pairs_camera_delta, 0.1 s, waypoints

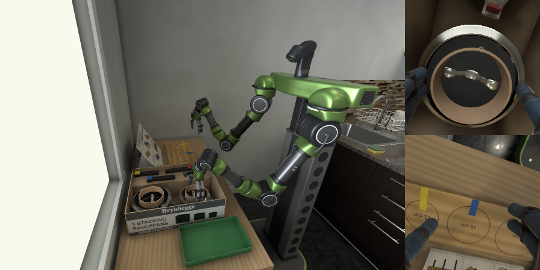R -51 -46 1484, -3 92 40, 60 34 -73, 90, tips 0 -54 145, 12 53 147, -12 53 147. L -41 289 962, -16 93 34, -42 -38 82, 114, tips 0 66 146, 12 -65 146, -12 -65 146. Base. Camera 768, 3 -92 -40

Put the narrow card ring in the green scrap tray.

R: position x=+0 y=+0 z=+0 grip=+1 thumb thumb_x=+0 thumb_y=+0 thumb_z=+0 index index_x=+0 index_y=+1 index_z=+0 middle middle_x=+0 middle_y=+1 middle_z=+0 | L: position x=+0 y=+1 z=+0 rotation rx=+0.1 ry=+0.3 rz=-0.5 grip=-6 thumb thumb_x=+0 thumb_y=-4 thumb_z=+0 index index_x=+0 index_y=+5 index_z=+0 middle middle_x=+0 middle_y=+6 middle_z=+0 | base forward=+0 left=+0 turn_left=+0.0
